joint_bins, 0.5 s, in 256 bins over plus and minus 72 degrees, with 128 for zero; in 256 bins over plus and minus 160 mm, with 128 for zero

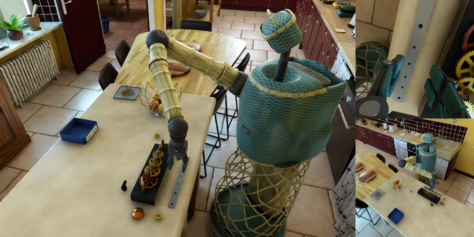R joints 125 28 56 122 109 62 33, 584 -16 98, 1 1 -100, 73 -68 0, 52. Torso joints 642. Base. Camera 990 737 1037, -38 -70 -61, -88 48 0

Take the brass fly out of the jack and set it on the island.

137 146 126 129 133 139 111 118 128 128 128 128
